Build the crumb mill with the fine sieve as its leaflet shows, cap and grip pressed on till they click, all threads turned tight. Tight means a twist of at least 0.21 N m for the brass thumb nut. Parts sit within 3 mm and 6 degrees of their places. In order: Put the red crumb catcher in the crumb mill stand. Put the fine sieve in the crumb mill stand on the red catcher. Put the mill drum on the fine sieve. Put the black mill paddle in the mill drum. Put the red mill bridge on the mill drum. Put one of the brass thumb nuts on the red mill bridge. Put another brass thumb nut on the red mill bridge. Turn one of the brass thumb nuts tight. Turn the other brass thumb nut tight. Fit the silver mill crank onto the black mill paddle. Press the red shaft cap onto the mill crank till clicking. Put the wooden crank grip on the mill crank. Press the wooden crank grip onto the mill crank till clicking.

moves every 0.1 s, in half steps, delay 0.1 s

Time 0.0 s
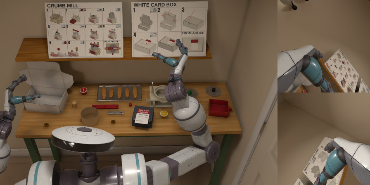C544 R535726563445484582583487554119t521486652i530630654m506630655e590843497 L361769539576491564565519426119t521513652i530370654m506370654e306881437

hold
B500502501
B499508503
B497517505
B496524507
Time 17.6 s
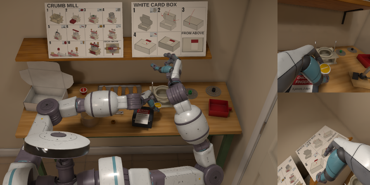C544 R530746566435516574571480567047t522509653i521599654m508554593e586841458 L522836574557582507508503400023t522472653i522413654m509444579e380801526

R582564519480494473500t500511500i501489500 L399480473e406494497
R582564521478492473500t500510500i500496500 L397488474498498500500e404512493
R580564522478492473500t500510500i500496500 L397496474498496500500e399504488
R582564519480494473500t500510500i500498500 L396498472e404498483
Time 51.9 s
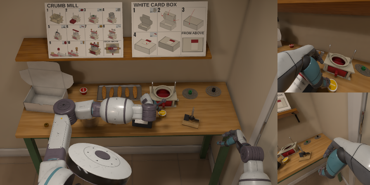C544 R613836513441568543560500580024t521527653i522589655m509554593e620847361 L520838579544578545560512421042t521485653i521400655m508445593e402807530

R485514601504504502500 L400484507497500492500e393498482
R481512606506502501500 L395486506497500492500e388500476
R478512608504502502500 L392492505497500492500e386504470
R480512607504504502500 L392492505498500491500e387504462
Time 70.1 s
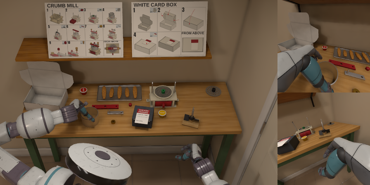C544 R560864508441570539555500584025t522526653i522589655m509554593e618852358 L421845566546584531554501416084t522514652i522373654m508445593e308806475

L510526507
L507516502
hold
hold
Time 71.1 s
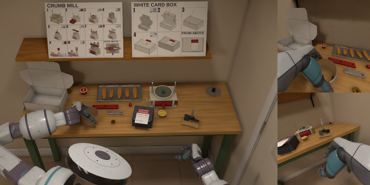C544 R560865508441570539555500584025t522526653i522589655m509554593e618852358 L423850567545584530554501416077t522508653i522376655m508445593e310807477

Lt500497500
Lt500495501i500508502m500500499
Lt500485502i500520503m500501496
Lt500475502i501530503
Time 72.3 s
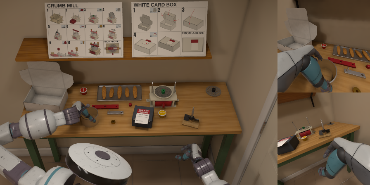C544 R560865508441570539555500584025t522526653i522589655m509554593e618852358 L423849567546584530554501416068t521502654i522382655m509446582e310807477

L526450505500502500500e515484524
L547442510
L572444516500504500500m500499498
L589456519
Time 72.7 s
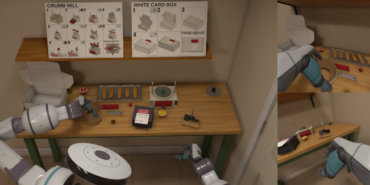C544 R560864508441570539555500584025t522526653i522589655m509554593e618852358 L430838569546584530553501415068t521502654i522382655m509445580e313805482

L595460521501504502500e572488581
L597464520501504502500e577484577
L596466519500504500500e581490572
L597470520500504500500e579490566
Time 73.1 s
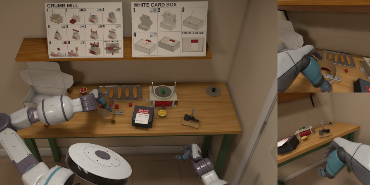C544 R560865508441570539555500584025t522526653i522589655m509554593e618852358 L451830574547584528550501413068t521502654i522382655m509444578e329803499

L597474520500504500500e586488563
L598474522502504499500e583488555
L598474522502504499500e588490552
L599476519502504499500e590490548
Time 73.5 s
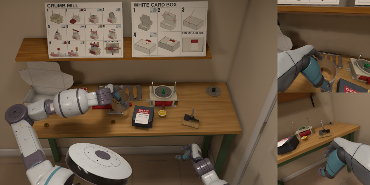C544 R560864508441570539555500584025t522526653i522589655m509554593e618852358 L473824578548584526547501412068t521502654i522382655m509444578e347800513

L600484518500504500500e592490544
L600486521502504499500e590490538
L601488522502504499500e591488532
L601488522502504499500e590490528
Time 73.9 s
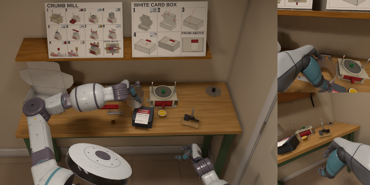C544 R560865508441570539555500584025t522526653i522589655m509554593e618852359 L495821583548584525544501410068t521502654i522382655m509444578e368798523

L601490522502504499500e592490524
L599496526502504499500
L598496532502504499500
L593502541502504499500e591502512
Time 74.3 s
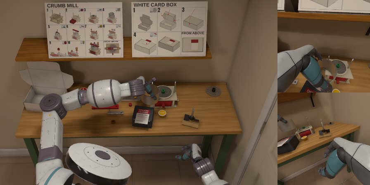C544 R560865508441570539555500584025t522526653i522589655m509554593e618852358 L517819589549584523541501409068t521502654i522382655m509444578e389796528

L582508554502504499500e583502508
L567516567502504499500e570506503
L548526579e561514502
L529530576503502498500t503473501e546516501
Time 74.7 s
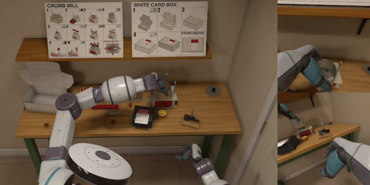C544 R560864508441570539555500584025t522526653i522589655m509554593e618852359 L534822601549584521538500408068t521502654i522382655m509444578e408797530

L511530562e526516501
L501516542
L496508518502500499500
hold
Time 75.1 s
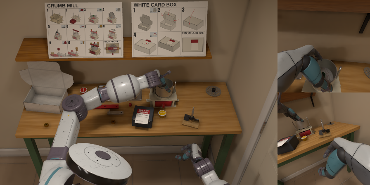C544 R560865508441570539555500584025t522526653i522589655m509554593e618852359 L537828613550584521538501407068t522502654i522382655m509444578e415799530

hold
hold
hold
hold
Lt500473501
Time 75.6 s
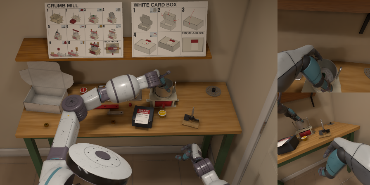C544 R560865508441570539555500584025t522526653i522589655m509554593e618852358 L537828613550584521538501407068t522502654i522382655m509444578e415800530

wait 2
L498500501
L498502504
L498504507
L496506505
L497508502
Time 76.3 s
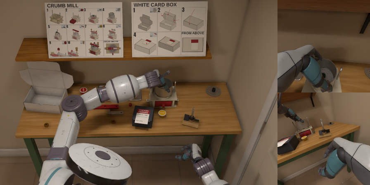C544 R560865508441570539555500584025t522526653i522589655m509554593e618852358 L536828614550584521538501407068t522502654i522382655m509444578e415800530

L498508501
L500508500
L500508500
L500508500
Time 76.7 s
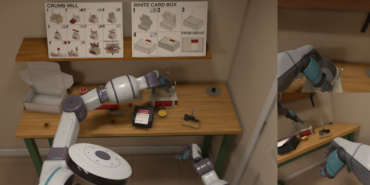C544 R560865508441570539555500584025t522526653i522589655m509554593e618852358 L536830614550584521538501407068t521502654i522382655m509444578e415801530

L500508500
L500506500
L500498500
L500498500
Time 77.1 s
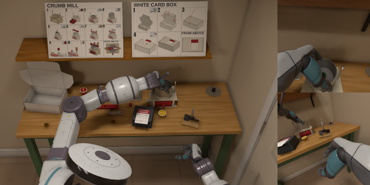C544 R560864508441570539555500584025t522526653i522589655m509554593e618852358 L536831614550584521538501407068t522502654i522382655m509444578e415802530

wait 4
L500500500t500483502i500516502
Lt500496501i500504501
Lt500501500i500499500
hold
hold
Lt500500501i500500501
Lt500503500i500497500
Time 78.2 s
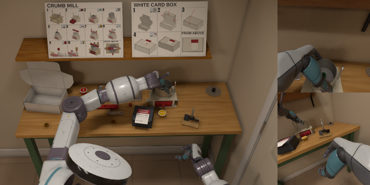C544 R560865508441570539555500584025t522526653i522589655m509554593e618852358 L536831614550584521538501407072t522504654i521379655m509444578e415802530

Lt500508498i500493498m500501505
Lt500509497i500492497m500502509
Lm500501510
Lt500503499i500497499m500500509
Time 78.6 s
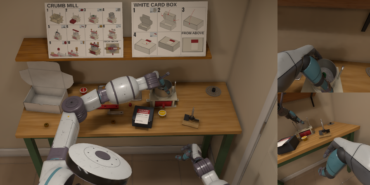C544 R560865508441570539555500584025t522526653i522589655m509554593e618852358 L536831614550584521538501407081t521511653i521373653m509445583e415802530

Lm500500506
Li500501501
Lm500500502
hold
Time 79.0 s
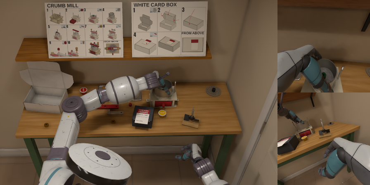C544 R560865508441570539555500584025t522526653i522589655m509554593e618852358 L536831614550584521538501407086t521514651i521370652m509446592e415802530

hold
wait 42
R501498502i500499500 L499498498
R509488516500504500500t500503500i501496500 L493484498
R517474533500510500500t500502500i500497500 L486468495
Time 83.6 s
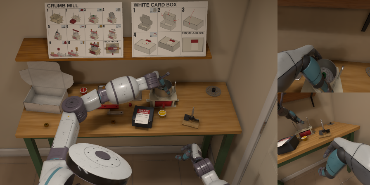C544 R560864508441570539555500584025t522526653i522589655m509554593e618852359 L536831614550584521538501407084t521514652i521372653m509446593e415802530

R525460551502516499500t500508499i501492498m500500498 L478460491
R532448566500520497500t500501500i500499500m499500500 L469462485
R538440574500522497500t500501500i500497500 L450470472e442482498
R538438579502524496500t500506499i501493499m500500498 L433482460e423488497
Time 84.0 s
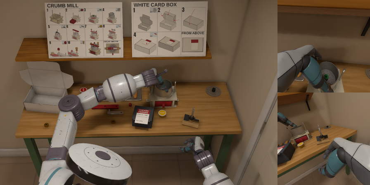C544 R566856519445570546564500577017t522532653i523583654m509554592e616858371 L531823612550584522538501407084t521514652i521372653m509446593e410799530

R537438577502524496500t500499500i500501500m500500501 L423494453e414500494
R537440577500524497500t500499500 L421506447e407506489
R538442579500524497500t500497501m500500502 L425514446
R535446574502522496500 L432516448
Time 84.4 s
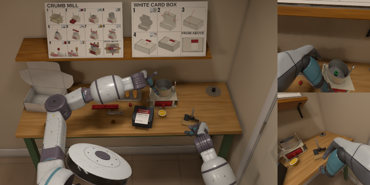C544 R575843536455571554576499565016t522532652i523583654m508554593e614861392 L516821602551583522538501408084t521514652i521372653m509446593e392799529

R527460560503518498500 L447514459
R521472542503514498500 L464508472
R511488522 L484506485
hold
